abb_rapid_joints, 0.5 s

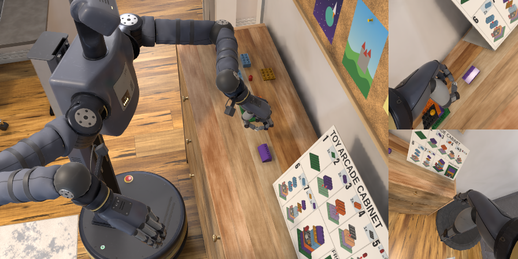R joints 60 119 -33 109 114 -75 2, 337 -510 277, 0 0 -100, 100 0 0, 96, tips 15 -12 123, 21 106 124, 4 106 125, -13 107 122, -28 104 102. L joints 83 20 -78 101 48 -94 79, 566 9 80, 1 -1 -100, -100 -6 -1, 4, tips 18 -33 107, 18 -59 108, 7 -45 62, -10 -42 56, -22 -42 51. Torso joints 706. Base. Camera 606 -930 1187, -17 62 -77, 97 22 -4
T_ROB_R: MoveAbsJ [59.6,119.2,-32.8,109.3,113.7,-75.1,2.3], vmax, fine, tool0;
T_ROB_R: g_MoveTo 96.0;
T_ROB_R: Set_thumb [14.9,-12.0,123.1];
T_ROB_R: Set_index [21.1,105.6,124.2];
T_ROB_R: Set_middle [3.9,106.3,125.3];
T_ROB_R: Set_ring [-12.6,106.7,121.6];
T_ROB_R: Set_little [-28.2,104.4,102.2];
T_ROB_L: MoveAbsJ [82.8,19.5,-78.5,100.6,47.7,-93.6,78.7], vmax, fine, tool0;
T_ROB_L: g_MoveTo 4.2;
T_ROB_L: Set_thumb [18.1,-32.7,106.8];
T_ROB_L: Set_index [18.2,-58.5,107.9];
T_ROB_L: Set_middle [6.5,-45.3,62.3];
T_ROB_L: Set_ring [-10.1,-42.2,56.2];
T_ROB_L: Set_little [-21.8,-41.5,50.9];
Set_torso [706.1];
Set_base [0.0,0.0,0.0];

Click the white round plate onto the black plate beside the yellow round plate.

T_ROB_R: MoveAbsJ [59.6,119.2,-33.0,109.4,113.6,-75.0,2.3], vmax, fine, tool0;
T_ROB_L: MoveAbsJ [89.6,28.2,-85.8,111.2,56.4,-108.3,109.0], vmax, fine, tool0;
T_ROB_L: g_MoveTo 0.0;
T_ROB_L: Set_thumb [17.8,-40.2,103.1];
T_ROB_L: Set_index [19.3,-50.7,103.8];
T_ROB_L: Set_middle [6.5,-45.3,62.2];
T_ROB_L: Set_ring [-10.2,-42.4,56.0];
T_ROB_L: Set_little [-21.4,-41.5,50.8];
